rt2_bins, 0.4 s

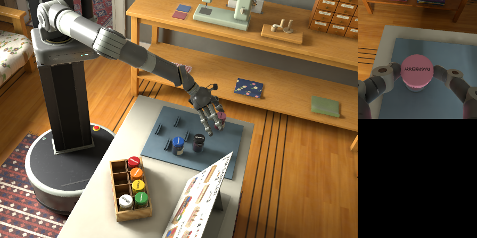R 487 646 880, 41 63 -66, 84 -55 0, 44, tips 0 -35 175, 30 113 166, 0 32 178, -30 113 166. Base. Camera 1603 -92 2087, -65 31 -69, 35 93 8

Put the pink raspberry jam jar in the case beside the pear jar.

0 133 115 187 128 128 125 206 128 128 128 128 121 132 128 128 128 128 121 132 128 128 128
